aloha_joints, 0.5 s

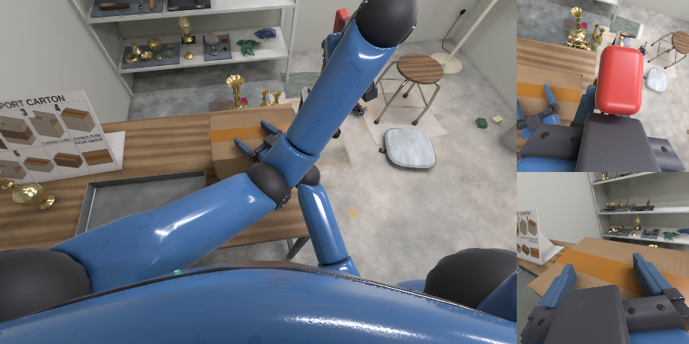R joints -18 -7 116 39 -37 -37, 536 20 224, 75 64 -19, 65 -76 0, 94. L joints -48 54 93 -30 -114 34, 567 -176 449, 63 -2 -78, 8 -99 9, 26. Torso joints 729. Base. Head 0 62. Camera 93 -1 806, 47 0 -88, 0 -100 0
[-0.839, 0.939, 1.617, -0.522, -1.992, 0.596, 0.28, -0.314, -0.123, 2.022, 0.673, -0.644, -0.644, 1.00, 0.729, 0.000, 0.000, 0.000, -0.001, 1.081]

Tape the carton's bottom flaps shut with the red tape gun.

[-0.855, 0.893, 1.568, -0.545, -1.933, 0.623, 0.00, -0.313, -0.119, 2.008, 0.656, -0.666, -0.632, 1.00, 0.728, 0.000, 0.000, 0.000, -0.002, 1.081]
